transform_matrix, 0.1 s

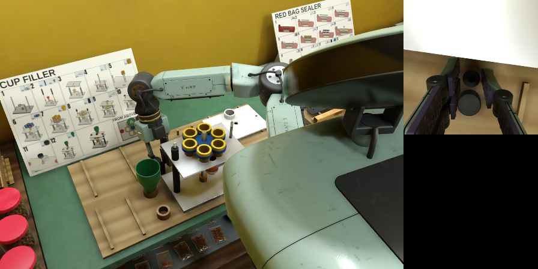R 663 150 54, -27 -7 -96, -26 97 0, 25. Base. Camera -91 338 864, 68 -29 -67, -38 -93 2
matrix: -0.928 -0.257 -0.268 0.663 -0.247 0.966 -0.074 0.150 0.278 -0.002 -0.961 0.054; gripper: 0.025
base: 0.000 0.000 0.000

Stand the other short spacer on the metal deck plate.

matrix: -0.929 -0.257 -0.268 0.663 -0.247 0.966 -0.073 0.150 0.277 -0.002 -0.961 0.055; gripper: 0.000
